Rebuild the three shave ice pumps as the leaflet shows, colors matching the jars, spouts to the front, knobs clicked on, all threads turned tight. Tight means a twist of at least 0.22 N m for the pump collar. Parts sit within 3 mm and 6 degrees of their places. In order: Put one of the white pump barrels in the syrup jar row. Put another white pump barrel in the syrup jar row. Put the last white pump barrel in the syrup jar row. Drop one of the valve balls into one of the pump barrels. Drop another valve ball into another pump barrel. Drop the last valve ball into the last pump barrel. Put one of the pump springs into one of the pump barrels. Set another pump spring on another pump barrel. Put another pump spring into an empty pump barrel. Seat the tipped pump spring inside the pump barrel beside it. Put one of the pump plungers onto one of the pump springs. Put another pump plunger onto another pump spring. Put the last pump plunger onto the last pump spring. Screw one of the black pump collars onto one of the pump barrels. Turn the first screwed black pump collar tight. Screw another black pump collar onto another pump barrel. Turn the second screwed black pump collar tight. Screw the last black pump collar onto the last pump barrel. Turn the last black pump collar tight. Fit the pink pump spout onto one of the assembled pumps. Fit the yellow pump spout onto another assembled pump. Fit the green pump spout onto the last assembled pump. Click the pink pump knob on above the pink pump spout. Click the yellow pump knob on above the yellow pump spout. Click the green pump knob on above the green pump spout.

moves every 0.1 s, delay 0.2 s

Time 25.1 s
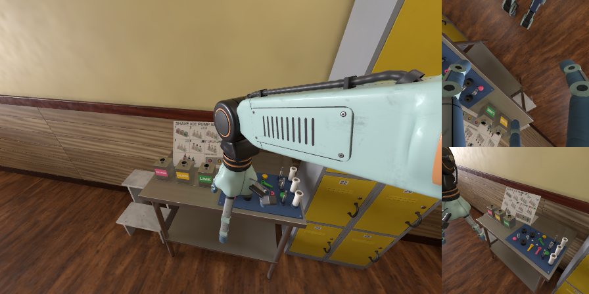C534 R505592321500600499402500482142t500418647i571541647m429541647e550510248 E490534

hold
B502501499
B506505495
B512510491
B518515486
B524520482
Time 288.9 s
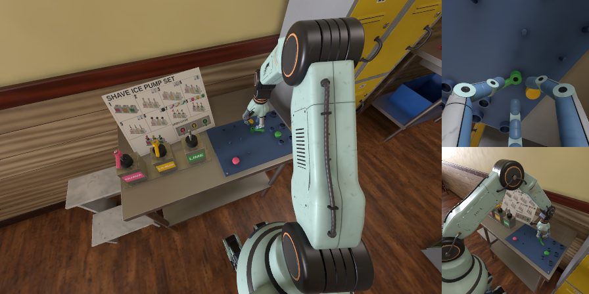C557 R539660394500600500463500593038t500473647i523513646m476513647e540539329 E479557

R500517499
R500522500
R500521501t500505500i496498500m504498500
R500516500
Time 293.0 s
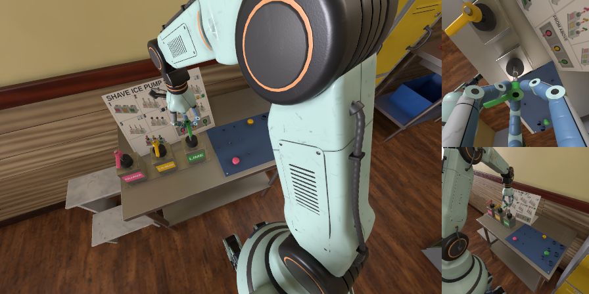C557 R466616356501600500564500577017t500485646i514508646m484509646e518517296 E479557

R500513500
R500512500
R500512500
R500512500
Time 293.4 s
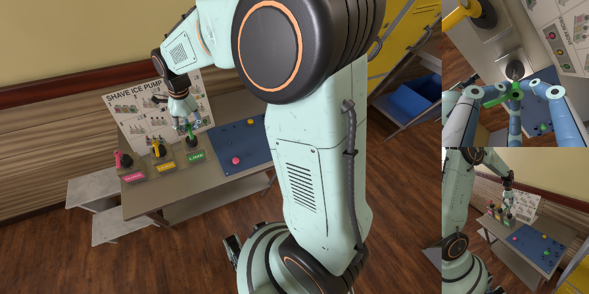C557 R466622356500600500559500580017t500485646i514508646m484509646e517518297 E479557

R500512500
R500511500
R500510500t500509495i487494493m515492491
R500507500t500503499i495498498m505497498
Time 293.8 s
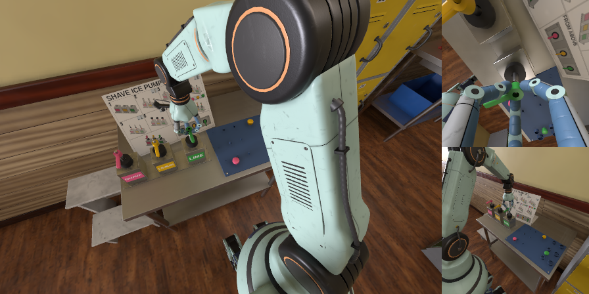C557 R466627356500600500560500580017t500485646i514508646m484509646e515520299 E479557

R500504500t500499500i501500500m499501500
Rt500497500i503501500m497502500
Rt500495500i504502500m496503500
Rt500490500i508505500m493504500
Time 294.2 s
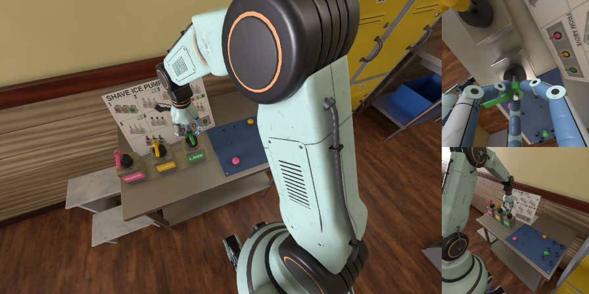C557 R466630356500600500560500580019t500484646i515509646m483509647e514521300 E479557

Ri507504500m495503500
hold
R500498500t500494500i505503500m496502500
R500490500m496502500
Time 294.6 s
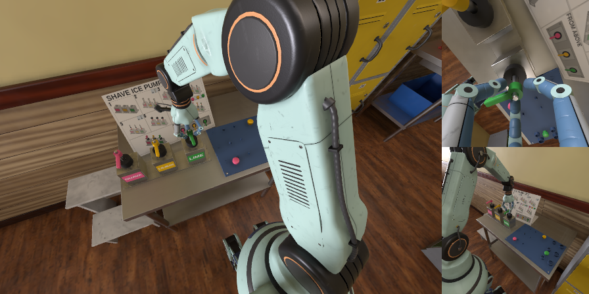C557 R466630356500600500560500580035t500475646i521513646m477513647e514521300 E479557

R503482499m497502500
R516480496
R530484494
R539499492
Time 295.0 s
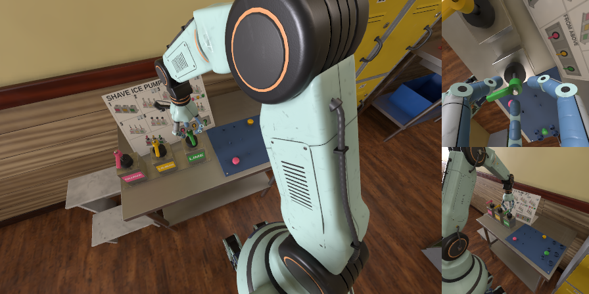C557 R466626356500600500559500580045t500469646i526515646m474515647e516519299 E479557

R542514491
R542523492
R541526492
R540528492
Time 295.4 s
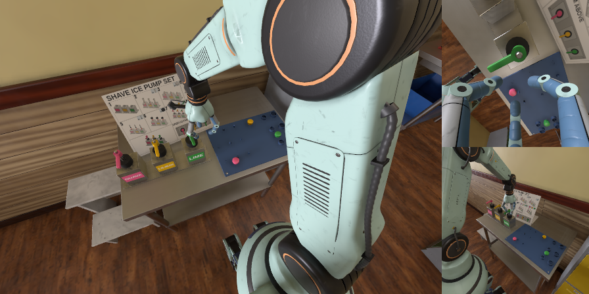C557 R479624353500600500559500580046t500469646i526516646m473515647e524514294 E479557

R539530491500499499500
R537532492
R535533493
R530535494
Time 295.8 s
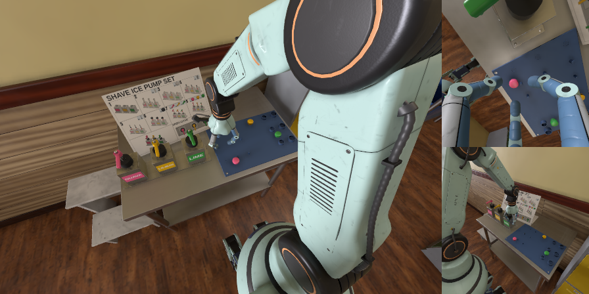C557 R500637349500600500559500581046t500469646i526516646m473515647e528513294 E479557

R523535495
R513528497
R506520498
R501511499
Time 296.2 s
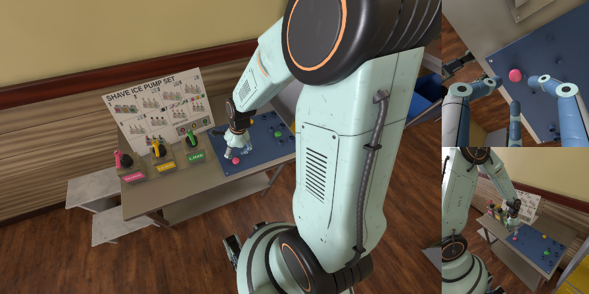C557 R513653346500600500559500581046t500469646i526516646m473515647e529517302 E479557

R500503500
hold
hold
R500509500
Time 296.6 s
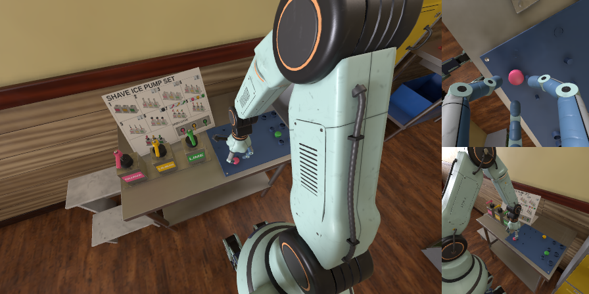C557 R515658346500600500559500581046t500469646i526516646m473515647e529519306 E479557

R500518500
R500521501
R500521500t500504500i497498500m505497500
R500516500
